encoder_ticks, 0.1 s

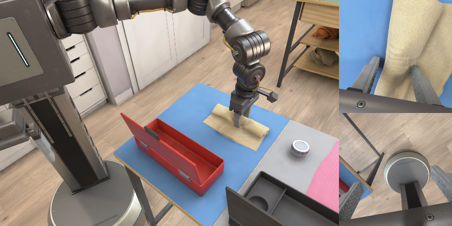R joints 139 -12 -130 99 -33 40 -155, 455 37 1077, 0 0 -100, 0 -100 0, 110. L joints 94 81 -121 83 -63 4 -66, 362 666 815, 0 0 -100, 37 -93 0, 52. Torso joints 729. Base. Camera 846 236 1444, -70 23 -67, 41 91 -11
3625,1914,574,3175,1678,2501,280,110,3119,2973,667,2989,1330,2093,1294,52,729,0,0,2048

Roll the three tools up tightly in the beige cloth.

3625,1915,575,3176,1678,2500,280,110,3151,2986,687,3010,1279,2082,1296,52,729,0,0,2048
